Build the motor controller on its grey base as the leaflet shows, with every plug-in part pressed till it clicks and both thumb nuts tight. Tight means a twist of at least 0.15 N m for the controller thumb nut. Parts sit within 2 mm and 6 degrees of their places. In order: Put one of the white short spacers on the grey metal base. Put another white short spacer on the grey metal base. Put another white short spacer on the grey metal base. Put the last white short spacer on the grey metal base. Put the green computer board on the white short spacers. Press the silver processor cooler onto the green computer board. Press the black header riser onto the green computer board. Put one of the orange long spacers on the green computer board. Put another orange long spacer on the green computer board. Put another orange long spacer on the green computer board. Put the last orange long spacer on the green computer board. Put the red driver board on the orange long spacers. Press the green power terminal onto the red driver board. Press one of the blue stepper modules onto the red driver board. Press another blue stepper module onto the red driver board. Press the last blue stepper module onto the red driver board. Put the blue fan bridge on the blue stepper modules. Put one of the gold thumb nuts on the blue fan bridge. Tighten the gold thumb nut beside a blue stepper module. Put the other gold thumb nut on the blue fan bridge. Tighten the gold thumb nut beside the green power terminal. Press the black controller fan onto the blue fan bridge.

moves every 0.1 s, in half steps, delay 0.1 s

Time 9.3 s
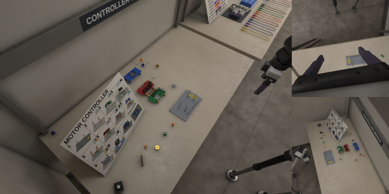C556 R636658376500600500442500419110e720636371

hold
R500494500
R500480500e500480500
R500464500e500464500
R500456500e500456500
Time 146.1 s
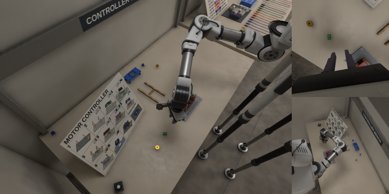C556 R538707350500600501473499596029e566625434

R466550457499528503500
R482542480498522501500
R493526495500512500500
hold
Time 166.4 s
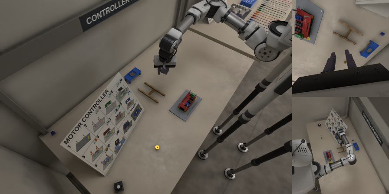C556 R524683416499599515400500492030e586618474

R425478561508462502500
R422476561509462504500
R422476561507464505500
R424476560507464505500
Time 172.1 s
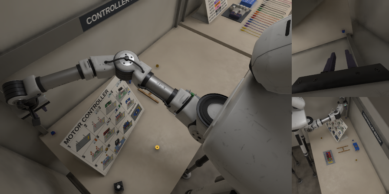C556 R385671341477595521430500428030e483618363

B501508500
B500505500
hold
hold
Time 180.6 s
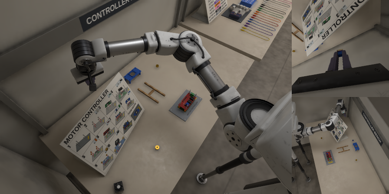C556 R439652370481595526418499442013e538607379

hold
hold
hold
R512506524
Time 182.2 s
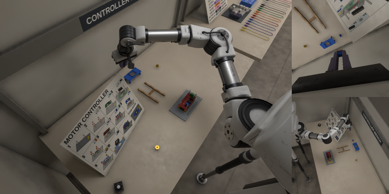C556 R474665411481594527416499445013e576613395

R601532498499534498500
R602530487499536498500
R601530479499536498500
R599530474500538500500e572500489
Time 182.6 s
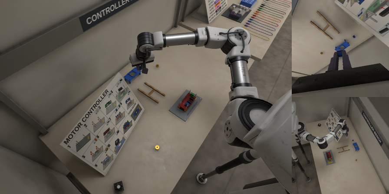C556 R496672411488595530406499467013e594613395

R597528469500538500500
R599528468499536498500
R599528468499536498500
R598528466499536498500
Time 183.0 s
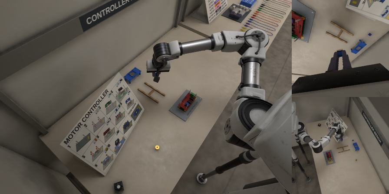C556 R518678406497595532400499494013e610612392

R598528466499538498500
R596528468499538498500
R599528468500536500500
R599530468500536500500
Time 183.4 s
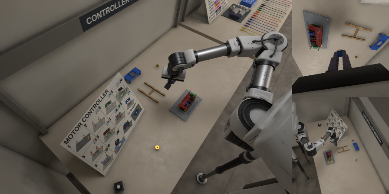C556 R539684399506595531403499522013e625612386

R596530468497536500500e573512456
R590536467497536500500e566518457
R583548471500536500500
R557568480500530500500
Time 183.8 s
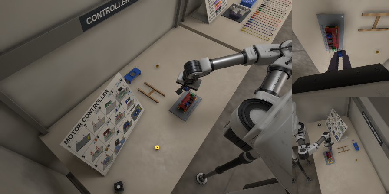C556 R558690393513595529411498545013e641614377

R529582488499524498500
R509574495
R502554499
R500528500
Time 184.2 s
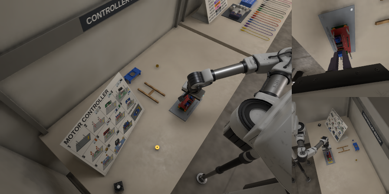C556 R569707390519595525422499563013e644621377

hold
R500500500
hold
hold
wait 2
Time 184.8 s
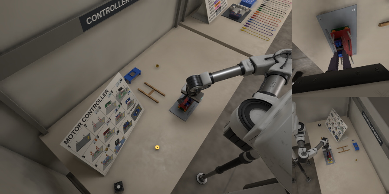C556 R569711390519595525422499562013e643624378

R498500501
hold
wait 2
R498508501
R498514501
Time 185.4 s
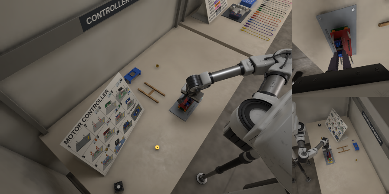C556 R569711390519595525422499562013e643624378

R500516500
R500514500501502502500
R500514500
R501518502
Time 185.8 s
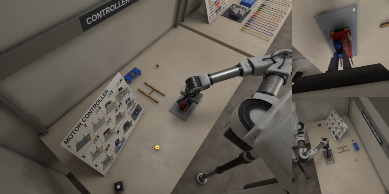C556 R569713390519595525422499563013e643625378

R501524502
R500526503
R500520503
hold
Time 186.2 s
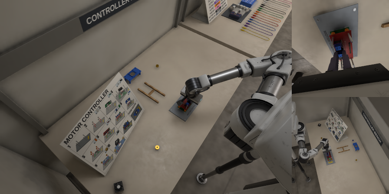C556 R569715390519595526422498563013e642626379

hold
R500506503e505510496
R498494501
R498492501
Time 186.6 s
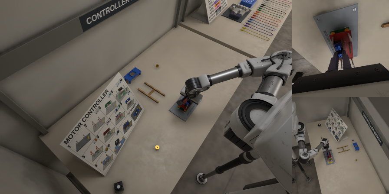C556 R569715390519595525422499563013e643627379

R500494500
hold
hold
hold
R500504500
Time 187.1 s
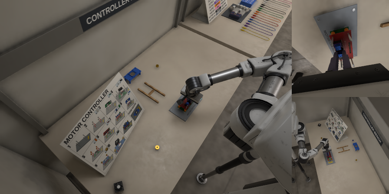C556 R569714390519595525422498563013e643626378

R500506500500498500510
R500504500500500500508
R500502500
hold
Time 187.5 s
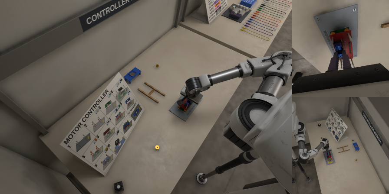C556 R569715390519595525422498563017e643627378

hold
hold
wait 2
R500474500
R498446501500500500509
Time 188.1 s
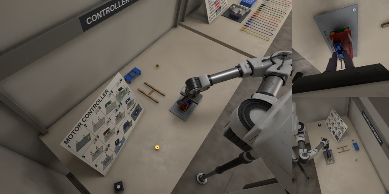C556 R569715390519595525422498563021e643627378

R488426508498500501500
R473422515496500501500
R448450531494500502500
R421484546495500504500e441514551
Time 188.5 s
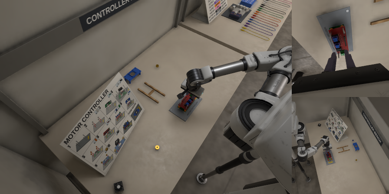C556 R566700391518595524422499563030e643618377

R408504552494500505500
R408512552494500505500
R411512553495500504500
R411512553497500505500
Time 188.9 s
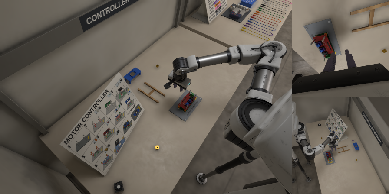C556 R547699402515597519423499563030e628622388

R409512551495502507500
R409512551494502505500
R409512551495500504500
R408512550497500505500
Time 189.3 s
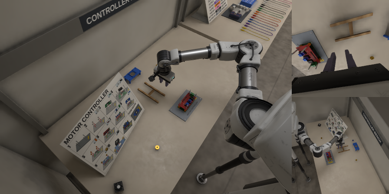C556 R527702412512598515423500564030e610627396

R407512548495500507500
R406512544495500507500
R402512536497500505500
R398512532497500505500
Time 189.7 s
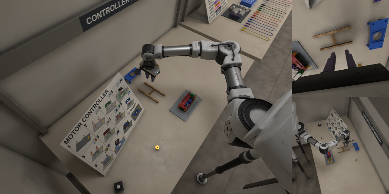C556 R509704421509599511423500564030e591632399

R397512525497500505500
R398512516497500505500
R397512506495500507500
R397512496495502507500
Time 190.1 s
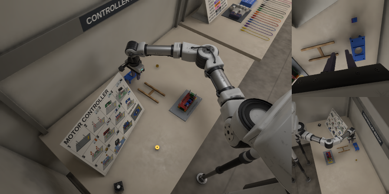C556 R484707427505600506424500565030e568637398

R400524488497502505500
R412538483497500505500
R444546487497500505500
R475544495
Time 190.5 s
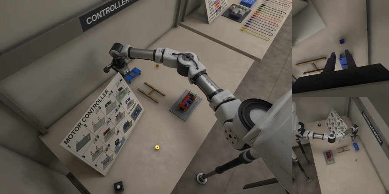C556 R463712424501600502424500565030e547643391

R493528501500500503500
hold
hold
hold
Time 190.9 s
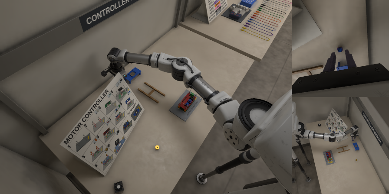C556 R460718423499600501424499565030e544647389

hold
R500520500
R502540499
R502544499
R500532500
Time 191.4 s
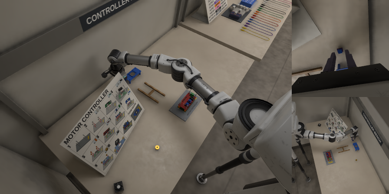C556 R460722423499600501424499565030e543649388

R500518500
hold
hold
R500500500500500500470
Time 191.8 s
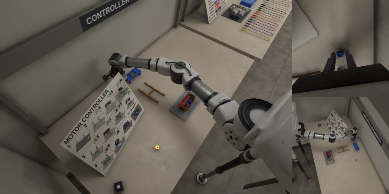C556 R460727423499600501424499565030e543651388

hold
hold
hold
hold
hold
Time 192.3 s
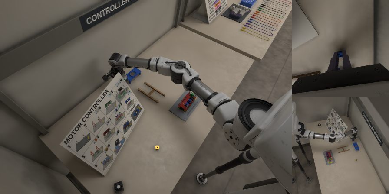C556 R460727423499600501424499565013e543651388

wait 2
R503472500
R513446500
R544436502
R574442503
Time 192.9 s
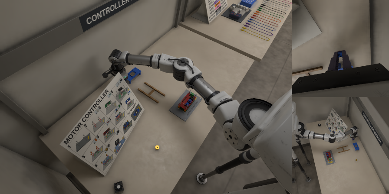C556 R462719423499600501424499565013e545648389

R596456505e612478539
R605470502500498500500
R609480501
R609480499
